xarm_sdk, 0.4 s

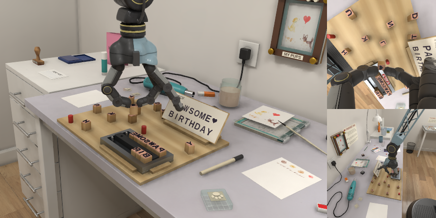R 577 -113 85, 3 -2 -100, 84 -55 4, 12, tips 0 -19 158, 30 115 165, 0 16 160, -30 111 167. Base. Camera 75 -712 399, 66 65 -38, 72 -70 5
arm.set_servo_cartesian([577.4, -113.1, 85.4, 178.0, -0.2, 56.9])
arm.set_gripper_position(69)
arm.move_thumb(0.0, -19.3, 157.9)
arm.move_index(30.3, 115.5, 164.9)
arm.move_middle(0.0, 16.3, 160.3)
arm.move_ring(-30.3, 111.2, 167.2)
base.move(0.0, 0.0, 0.0)

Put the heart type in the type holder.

arm.set_servo_cartesian([565.4, -122.2, 85.7, 178.2, 0.1, 11.2])
arm.set_gripper_position(0)
arm.move_thumb(0.0, -17.7, 157.0)
arm.move_index(30.3, 117.5, 162.8)
arm.move_middle(0.0, 12.9, 158.9)
arm.move_ring(-30.3, 110.9, 167.4)
base.move(0.1, 0.0, 0.0)
